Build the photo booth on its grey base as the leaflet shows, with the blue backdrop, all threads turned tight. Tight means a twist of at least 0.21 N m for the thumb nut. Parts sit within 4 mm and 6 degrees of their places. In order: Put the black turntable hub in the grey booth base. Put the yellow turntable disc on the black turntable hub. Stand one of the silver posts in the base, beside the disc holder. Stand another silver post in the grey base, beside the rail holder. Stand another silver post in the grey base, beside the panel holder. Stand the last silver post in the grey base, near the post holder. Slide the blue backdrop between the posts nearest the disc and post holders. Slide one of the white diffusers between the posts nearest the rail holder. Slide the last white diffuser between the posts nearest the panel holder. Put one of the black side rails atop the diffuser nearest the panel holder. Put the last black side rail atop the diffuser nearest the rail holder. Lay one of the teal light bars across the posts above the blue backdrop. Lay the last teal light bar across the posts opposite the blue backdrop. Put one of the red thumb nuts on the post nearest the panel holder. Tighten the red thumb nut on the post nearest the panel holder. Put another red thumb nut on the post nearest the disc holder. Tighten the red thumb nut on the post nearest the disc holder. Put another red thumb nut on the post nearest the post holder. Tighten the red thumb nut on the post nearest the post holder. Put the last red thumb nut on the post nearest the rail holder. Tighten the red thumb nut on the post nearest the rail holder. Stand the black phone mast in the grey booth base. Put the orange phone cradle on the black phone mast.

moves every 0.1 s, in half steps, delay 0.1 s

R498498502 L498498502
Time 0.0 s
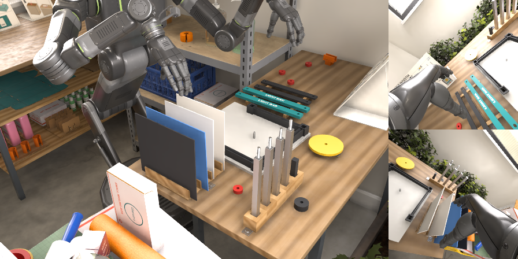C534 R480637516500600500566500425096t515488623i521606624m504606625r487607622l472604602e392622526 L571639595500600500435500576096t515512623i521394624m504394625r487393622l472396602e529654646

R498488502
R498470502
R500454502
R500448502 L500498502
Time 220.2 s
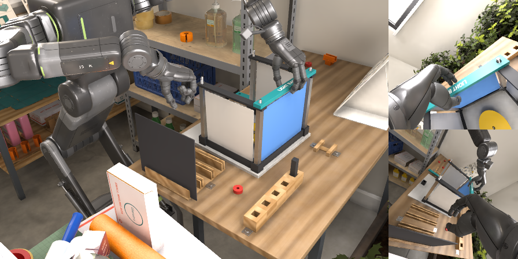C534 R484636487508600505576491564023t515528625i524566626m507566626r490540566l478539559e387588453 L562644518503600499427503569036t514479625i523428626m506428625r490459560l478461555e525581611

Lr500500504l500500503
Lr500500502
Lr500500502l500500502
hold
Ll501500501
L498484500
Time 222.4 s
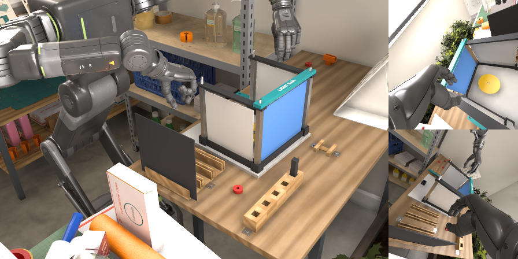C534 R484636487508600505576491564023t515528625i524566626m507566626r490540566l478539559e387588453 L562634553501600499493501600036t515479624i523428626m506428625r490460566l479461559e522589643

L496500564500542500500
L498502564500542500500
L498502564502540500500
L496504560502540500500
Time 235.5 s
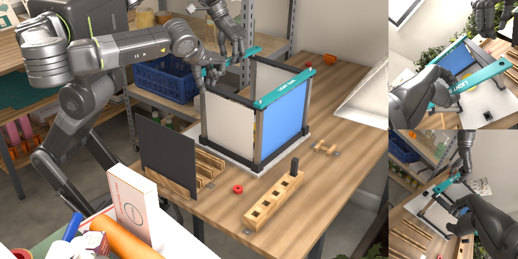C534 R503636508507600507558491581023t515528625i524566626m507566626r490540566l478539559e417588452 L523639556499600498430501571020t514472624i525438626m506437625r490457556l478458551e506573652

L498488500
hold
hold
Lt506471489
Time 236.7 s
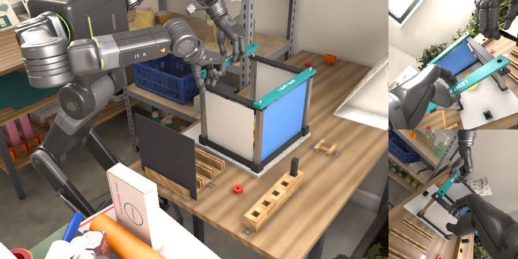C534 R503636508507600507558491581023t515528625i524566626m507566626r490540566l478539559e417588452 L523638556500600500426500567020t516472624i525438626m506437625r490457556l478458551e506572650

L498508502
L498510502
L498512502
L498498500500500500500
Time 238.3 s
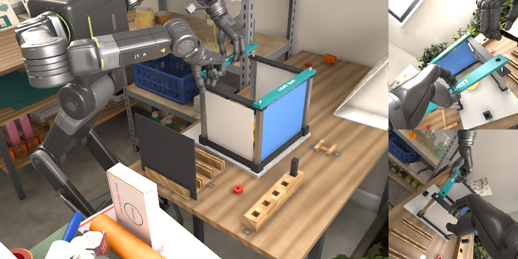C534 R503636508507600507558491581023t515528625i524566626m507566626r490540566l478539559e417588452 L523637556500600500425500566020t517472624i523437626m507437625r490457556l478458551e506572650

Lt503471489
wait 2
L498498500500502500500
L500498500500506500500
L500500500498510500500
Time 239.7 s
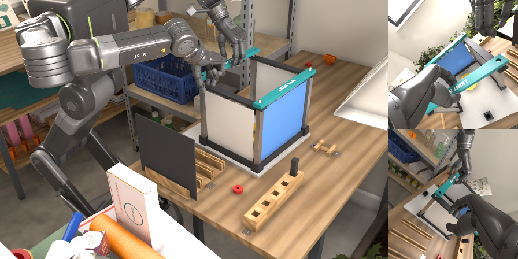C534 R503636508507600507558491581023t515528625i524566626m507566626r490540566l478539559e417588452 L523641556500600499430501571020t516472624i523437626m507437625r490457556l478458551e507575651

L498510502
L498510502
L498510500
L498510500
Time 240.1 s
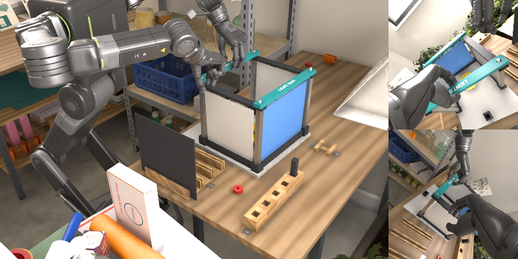C534 R503636508507600507558491581023t515528625i524566626m507566626r490540566l478539559e417588452 L523643556500600499430501571020t516472624i523437626m507437625r490457556l478458551e507576651

L498510500
L498506502
hold
hold
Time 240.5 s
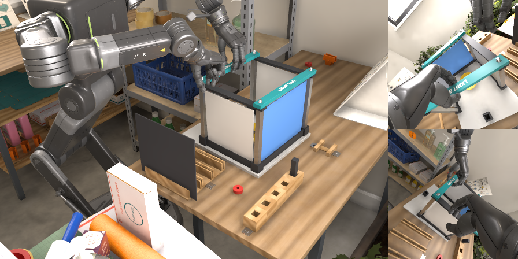C534 R503635508507600507558491581023t515528625i524566626m507566626r490540566l478539559e417588452 L523644556500600499430501571020t516472624i523437626m507437625r490457556l478458551e508577651

hold
L498498500500500500500
hold
hold
L498498502
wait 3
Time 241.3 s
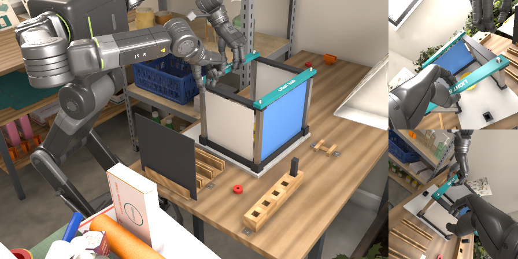C534 R503636508507600507558491581023t515528625i524566626m507566626r490540566l478539559e417588452 L523644556500600499430501571020t516472624i523437626m507437625r490457556l478458551e508577651

hold
L498498500t502475491i498515495m499510496
Lt501489497i499506498m499504498
Lt500501500i500499500m500499500
Lt500501500
Lt500501500i500498500m501498500
Lt500501500i500498500m500498500
Lt500504500i500495500m500496500
Lt500507500i500492500m500493500r500502503l500500503
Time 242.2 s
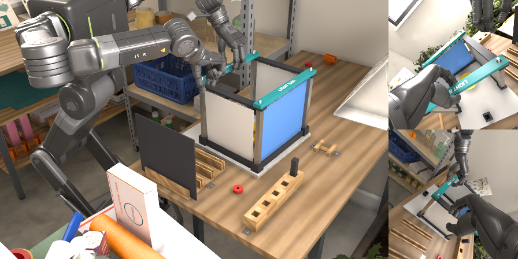C534 R503636508507600507558491581023t515528625i524566626m507566626r490540566l478539559e417588452 L523644555500600499430501571025t515475625i523434626m507434625r490457556l478458551e508577651

Lt500504500i500494499m500494500r500502506l501502505
Lt500501500i500497499m499497500r500501504l501503506
Lr500500502l500501503
Lr500500502l500500502
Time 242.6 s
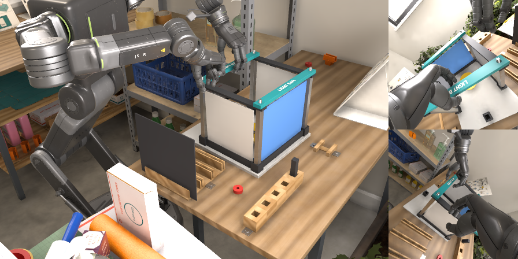C534 R503636508507600507558491581023t515528625i524566626m507566626r490540566l478539559e417588452 L523644555500600499430501571037t515480625i523427625m507428625r490459561l478460556e508577651

Ll500500502
Lr500500502
Lr500500502
Li500501500r500500502l501500501
L498492502r500500502
L498482502
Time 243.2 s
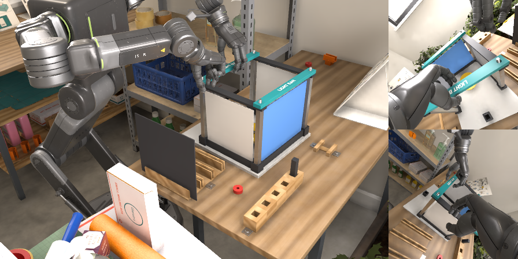C534 R503636508507600507558491581023t515528625i524566626m507566626r490540566l478539559e417588452 L523644555500600499430501571036t515479625i523428625m506428625r490460565l478460559e508577651

L498468502
L498456502
L498452502
L498458500
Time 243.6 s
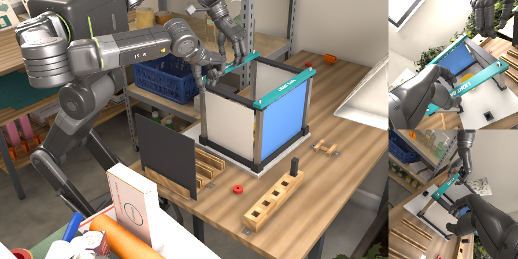C534 R503636508507600507558491581023t515528625i524566626m507566626r490540566l478539559e417588452 L523638556500600498430501571036t515479625i523428625m506428625r490459565l479460559e507575652

L500470500
L498484500
hold
L498498502
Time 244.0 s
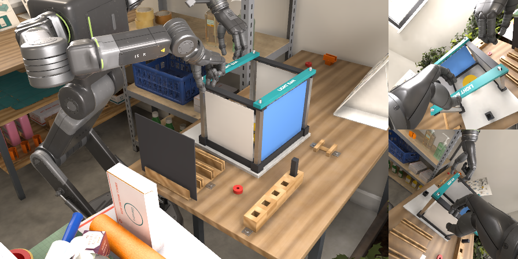C534 R503636508507600507558491581023t515528625i524566626m507566626r490540566l478539559e417588452 L523633556500600499430501571036t515479625i523428625m506428625r490459565l479460559e506573652

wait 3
Li500499501
Lt499505501i499492502m499508496
Lt499517502i496480502m499519482
Lt500527500i494475500m500527464
Lt500526497i494476496m501519457
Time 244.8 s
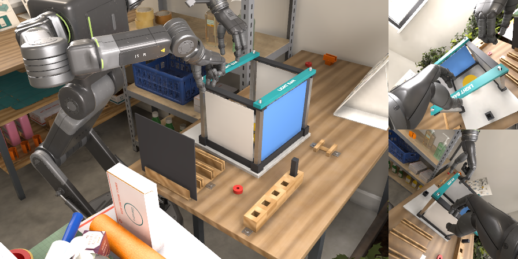C534 R503636508507600507558491581023t515528625i524566626m507566626r490540566l478539559e417588452 L523633556500600499430501571048t514491626i521413628m505443613r490459565l479460559e506573653

Li496486496
Lt500508498m501502489
Lm500500496
hold
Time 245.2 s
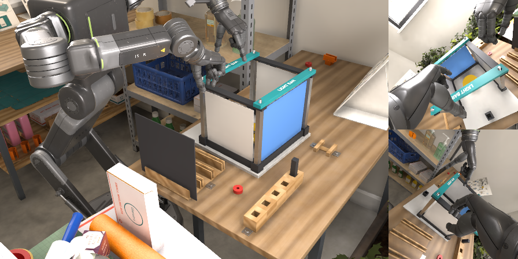C534 R503636508507600507558491581023t515528625i524566626m507566626r490540566l478539559e417588452 L523633556500600499430501571072t515512623i516394624m506457576r490459565l479460559e506573653

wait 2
L512500516500490500500t500497501i499510502
L526504532500480500500t500491502i499515502e494500515
L540508550500470500500t500489501i499516501e491502525
L545508558500464500500t500488500i500512500
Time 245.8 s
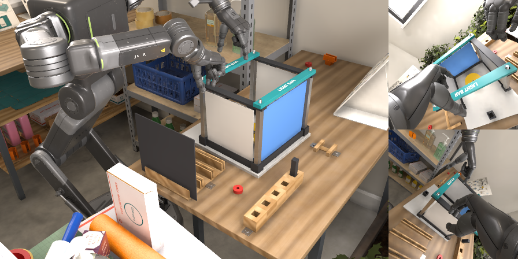C534 R503636508507600507558491581023t515528625i524566626m507566626r490540566l478539559e417588452 L527634559500600499424501565060t515506625i515407625m506457575r490459565l479460559e505573654

L550510565502460500500t500490500i500511500
L552510565502458500500t500489500i500511500
L552510563502460500500t500488500i500505500
L552510561500460498500t500489500i500504500e491506521
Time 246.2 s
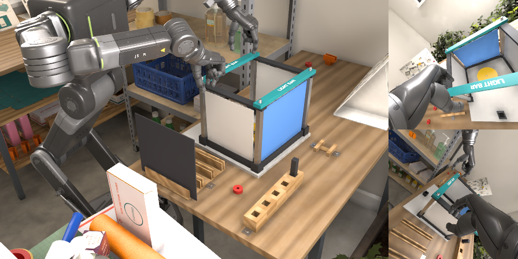C534 R503636508507600507558491581023t515528625i524566626m507566626r490540566l478539559e417588452 L537636572500600499409500542038t515492625i515421625m506457575r490459565l479460559e503575660

L552510563500460498500t500499500i500504500
L552508563500460500500t501492499i502514498m500500498r500500499l500500499
L550508563502460500500t500498500i500501500m500499500r500500501l500501500
L552510563502458500500t500494499i500503499m500499500r501500500
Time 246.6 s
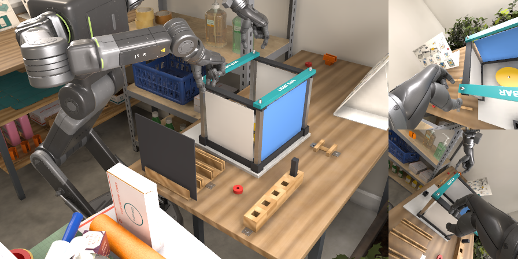C534 R503636508507600507558491581023t515528625i524566626m507566626r490540566l478539559e417588452 L548638584500600499401500516025t515483624i516430625m506457573r490460565l478460559e502577664

L552510563502458498500t499500500i499493501m500500501r500500501e499504504
L552510561500460500500e500502502
L550508563500460500500t500502501
L550508563500460500500t500501500e506518499
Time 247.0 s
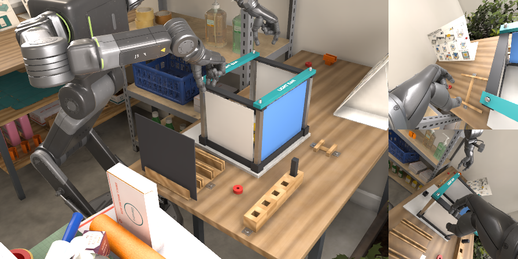C534 R503636508507600507558491581023t515528625i524566626m507566626r490540566l478539559e417588452 L559641597500600499401500488026t515482624i515424626m506456574r490460566l478461559e501579666

L552508565502460498500e508524499
L552510563502460498500
L550510563502460500500
L550508561500460500500
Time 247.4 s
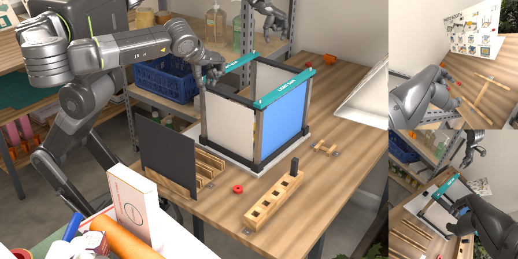C534 R503636509507600506558491581023t515528625i524566626m507566626r490540566l478539559e417588452 L570643610500600500408500461027t515483624i515424626m506456574r490460566l478461559e502582666

L550508561500460500500
L550508561500460498500
L550510561502460498500
L549512559502460498500e516506468
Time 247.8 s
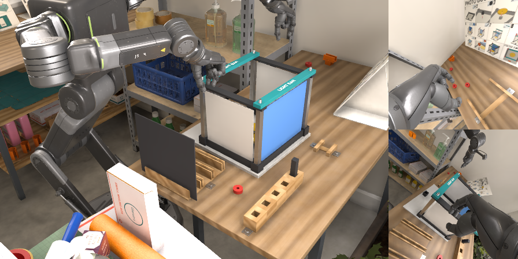C534 R503636508507600506558491581023t515528625i524566626m507566626r490540566l478539559e417588452 L580645622500600500422500437027t515483624i515424626m506456574r490460566l478461559e505584663

L545518554500458500500e522508458
L540524548500460500500
L536540545500466500500
L531560540502474498500
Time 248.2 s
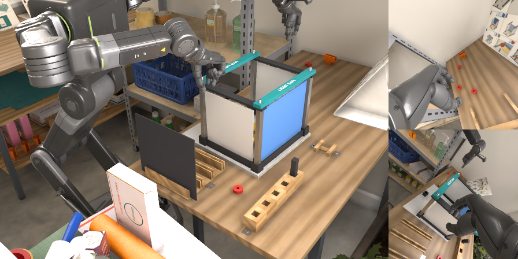C534 R503635508507600506558491581023t515528625i524566626m507566626r490540566l478539559e417588452 L589650633499600500442499418027t515483624i515424626m506456574r490460566l478461559e508587656

L524584531502484498500
L514600518
L505612509e509552475
L500612502
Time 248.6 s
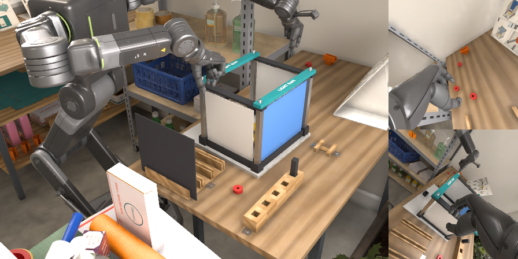C534 R503636508507600506558491581023t515528625i524566626m507566626r490540566l478539559e417588452 L594668638499600500450500413027t515483624i515424626m506456574r490460566l478461559e512596650

L498604500
L496592499
L496572499
L496550499
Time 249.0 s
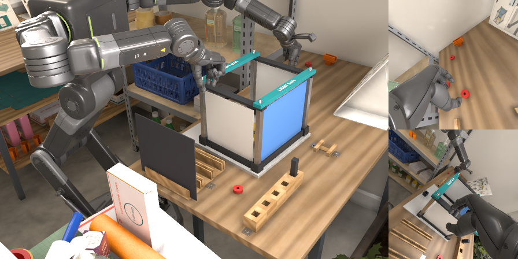C534 R503636508507600506558491581023t515528625i524566626m507566626r490540566l478539559e417588452 L594688639500600501450500413027t515483624i515424626m506456574r490460566l478461559e514607644

L498524500
L498508500
hold
hold
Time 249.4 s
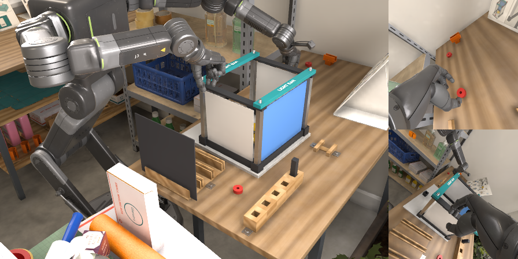C534 R503636508507600506558491581023t515528625i524566626m507566626r490540566l478539559e417588452 L594694639500600501450500413027t515483624i515424626m506456574r490460566l478461559e514612642

hold
hold
hold
L496494499
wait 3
L498510498
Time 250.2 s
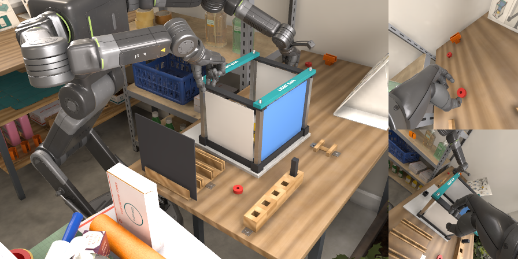C534 R503636508507600507558491581023t515528625i524566626m507566626r490540566l478539559e417588452 L594693638500600501450501413027t515483624i515424626m506456574r490460566l478461559e514612642

L496524497498500500500
L494534497
L496534499t500497500i500503500
L496532497t500495500i500506500
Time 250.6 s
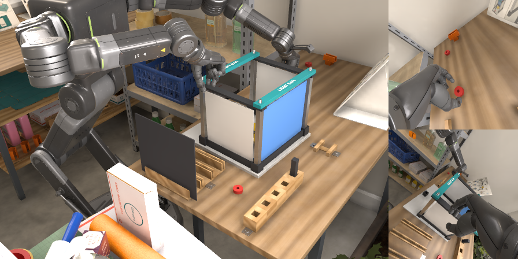C534 R503636508507600507558491581023t515528625i524566626m507566626r490540566l478539559e417588452 L594698638500600500450500413027t515483624i515424626m506456574r490460566l478461559e513614641

L496528499
L496516499t500496500i500506500
Lt500497500i500506500
Lt500497500i500506500
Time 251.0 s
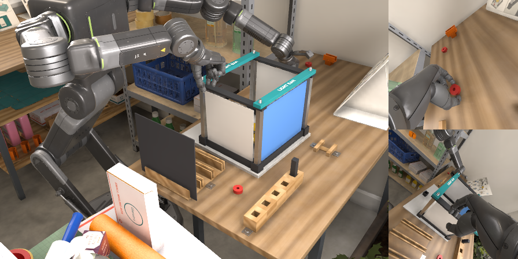C534 R503636508507600507558491581023t515528625i524566626m507566626r490540566l478539559e417588452 L594703638500600500450500413019t515477624i515430626m506457574r490460566l478461559e513619638

Lt500497500i500507499
Lt500496500i500507499
Lt500496500i501506500
Lt501497499i501504499
Lt501492498i502509497m500500497r500500498l501499498
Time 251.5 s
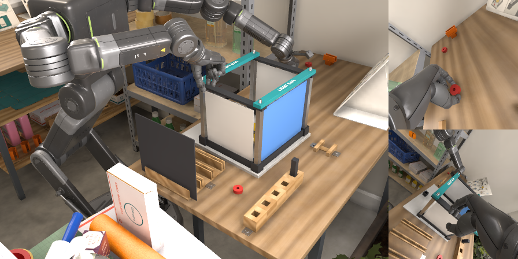C534 R503636508507600507558491581023t515528625i524566626m507566626r490540566l478539559e417588452 L594703638500600500450500413014t515475624i515435626m506457574r490460566l478461559e513619638

Lt501487496i502514495r500500497
Lm500500497r500500497l501499497
Lt501486497i502514496m500500497r500500497
Lm500500497r500500497l500500498
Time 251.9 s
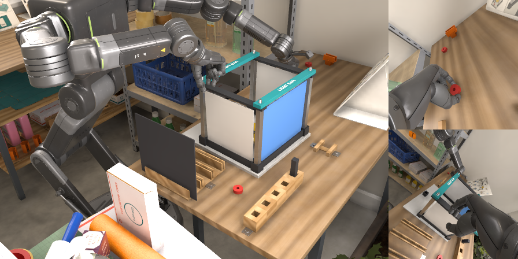C534 R503636508507600507558491581023t515528625i524566626m507566626r490540566l478539559e417588452 L594703638500600500450500413012t515474624i515436625m506456571r490460563l479460557e513619638

Lm500500497r500500497l500500498
R498486500 L498482500
R498466500 L498456500m500500497r500499497l500499498e504464517
R498446500 L498422500e504440529
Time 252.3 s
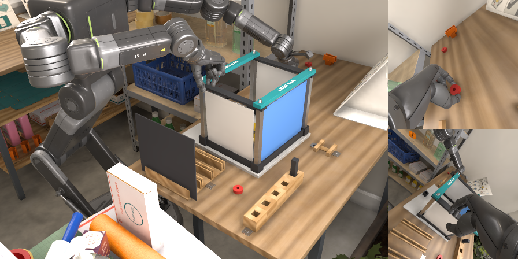C534 R503635508507600507558491581023t515528625i524566626m507566626r490540566l478539559e417588452 L594703638500600500450500414012t515474624i516436625m506456568r490460560l479460554e513619639

R496436501 L496396499m500500497r500499497l500499498e501428536
R496432499 L496380501
R496434499 L498376502m500499498r500499498l500499498
R496434499 L498378500
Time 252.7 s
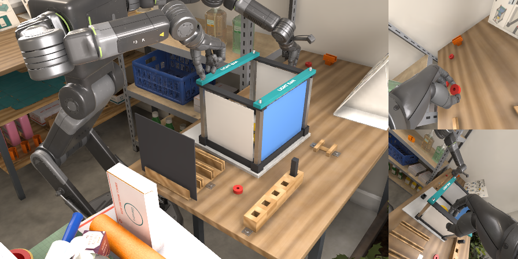C534 R503624509507600506558491581023t515528625i524566626m507566626r490540566l478539559e417583453 L594685638500600500450500413012t515474624i516436625m507456565r490459557l478459552e513605646

R498432500e503470510 L498378498e491440519
R498434500e502468512 L496380497e492442517
R496432499 L495376495e489442511
R496440499 L485384488500502500500
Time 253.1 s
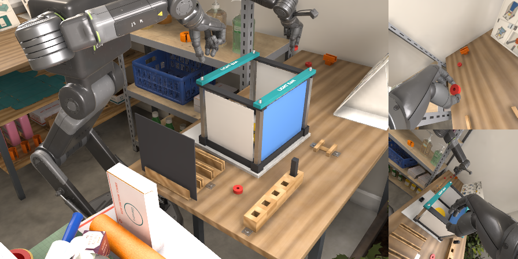C534 R503611509507600506558491581023t515528625i524566626m507566626r490540566l478539559e417578455 L594661638500600500450500413013t515474624i516436625m507455563r490458556l478458551e511593651

R496448499 L475390475500504500500
R496466497 L463410461500512500500
R496482497 L460434454500526500500
L454458450500536500500
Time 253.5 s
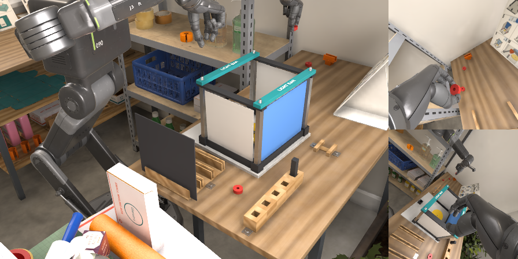C534 R503601509507600506558491581023t515528625i524566626m507566626r490540566l478539559e418574456 L590641634501600499447500415013t515474624i516436625m507455563r490458556l478458551e508584655

L451472447502540500500e480482532
L444482438500540502500e482484526
L439488431500542502500e485488522
L435492427500542500500e487494520
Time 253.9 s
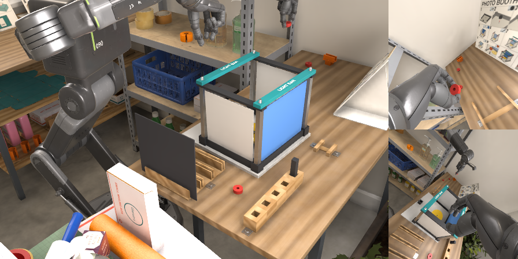C534 R503601509507600506558491581023t515528625i524566626m507566626r490540566l478539559e418574457 L581635623500600500427500431013t515474624i516436625m507455563r490458556l478458551e504580661

L433496427500542500500e490494515
L435496429500540500500
L433496427498540502500
L433496427498540502500
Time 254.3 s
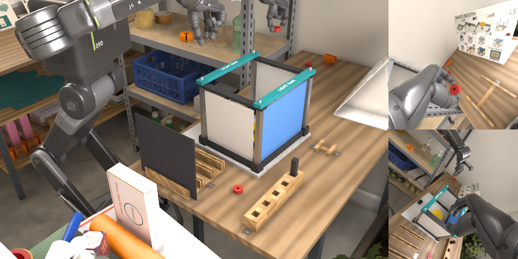C534 R503600508507600507558491581023t515528625i524566626m507566626r490540566l478539559e418574457 L568634609501600500411501455013t515474624i516436625m507455563r490458556l478458551e502579665

L433494427500542500500
L435494429500542500500e501490492
L435494427500542500500e502486488
L435496427500540502500e504488484
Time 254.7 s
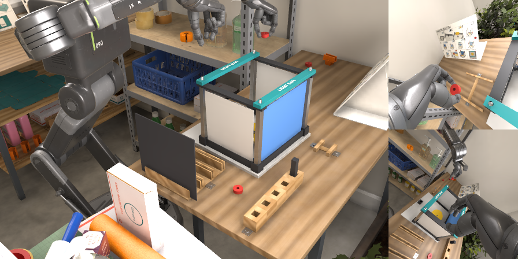C534 R503601508507600506558491581023t515528625i524566626m507566626r490540566l478539559e418574457 L555633595500600500402500481013t515474624i516436625m507455563r490458556l478458551e502578665

L435496429500540500500t502486496i501513496m500500499r500499500e506492483
L435494429498540500500e507490481
L435496429498542500500e507488477
L435496429500542502500
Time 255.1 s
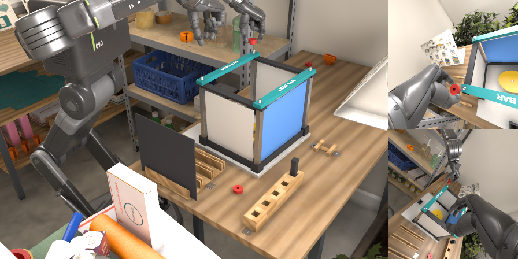C534 R503600508507600507558491581023t515528625i524566626m507566626r490540566l478539559e418574457 L543633581501600500400501509013t516473624i515436625m507455563r490457556l478458551e503576661

L435496427500540502500
L435496427500540500500
L435496429498540500500
R498498502 L435494429498542500500e509488459
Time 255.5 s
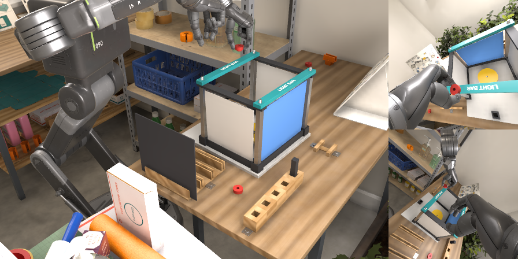C534 R503601508507600506558491581023t515528625i524566626m507566626r490540566l478539559e418574457 L530633566500600500407500536013t516473624i515436625m507455562r490457556l478458551e505574654

L433496429498542500500e510488455
L435494429500540500500e511488451
L435496429500540500500e511492449
L437496429500540500500e509492447
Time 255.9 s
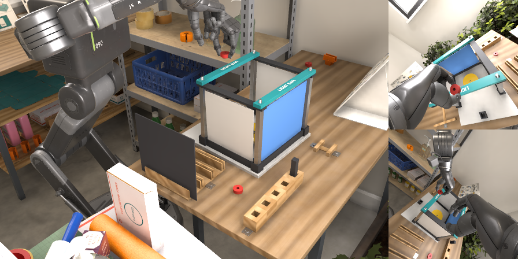C534 R503600508507600506558491581023t515528625i524566626m507566626r490540566l478539559e418574457 L517632552500600500421500561013t516473624i515436625m507455562r490457556l478458551e507572645

L435496429498542500500e507494444
L440496436498538502500
L449500447498532502500
L463508463500524500500
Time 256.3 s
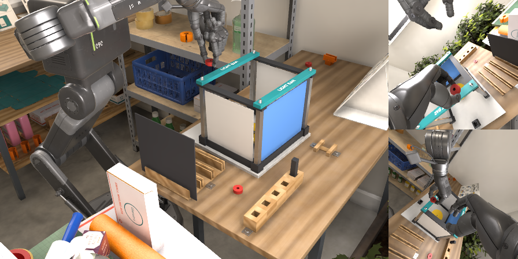C534 R503601508507600507558491581023t515528625i524566626m507566626r490540566l478539559e418574457 L505632538500600500440500580013t516473624i515436625m507455562r490457556l478458551e509570634

L477518477500514500500
L489520490
hold
L498502502498500500500
